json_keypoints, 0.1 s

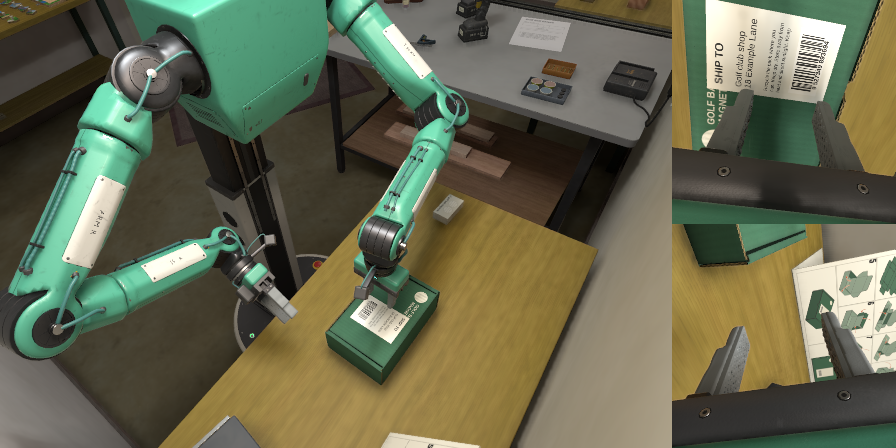R 340 -288 1013, 87 -1 -49, 49 0 87, 60. L 470 -120 988, 0 -1 -100, -100 1 0, 49. Base. Camera 758 -548 1843, -45 48 -76, 79 61 -8
{"right": {"points": [235.6, -286.3, 1071.9, 320.5, -287.8, 978.1, 359.8, -287.9, 1047.8]}, "left": {"points": [470.6, -118.9, 1107.7, 435.5, -119.4, 987.9, 504.8, -120.3, 987.6]}, "base": [0.0, 0.0, 0.000]}

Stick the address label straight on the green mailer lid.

{"right": {"points": [234.9, -285.2, 1071.7, 319.9, -286.9, 978.0, 359.2, -286.9, 1047.8]}, "left": {"points": [467.5, -77.0, 1125.9, 429.0, -77.2, 1006.1, 504.4, -78.3, 1005.7]}, "base": [-0.1, 0.0, 0.000]}
